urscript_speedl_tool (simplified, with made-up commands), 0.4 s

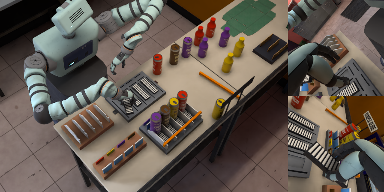R -80 1341 879, 1 100 -1, 97 0 25, 31, tips 12 17 104, 20 60 105, 5 60 105. L -130 1327 1079, 0 100 0, 73 0 68, 46, tips 13 -10 105, 20 -69 105, 6 -69 105. Base. Camera 1511, 0 82 57, 100 0 0

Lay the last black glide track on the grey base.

right: speedl(in_tool([0.172, -0.012, 0.146, 0.00, 0.01, -0.71]), a=5)
right: rq_move(203)
right: set_thumb([0.000, 0.000, 0.000])
right: set_index([0.000, 0.000, 0.000])
right: set_middle([0.000, 0.000, 0.000])
left: speedl(in_tool([0.000, 0.000, 0.000, 0.00, 0.00, 0.00]), a=5)
left: rq_move(108)
left: set_thumb([0.000, 0.000, 0.000])
left: set_index([0.000, 0.000, 0.000])
left: set_middle([0.000, 0.000, 0.000])
set_base([0.000, 0.000, 0.000])
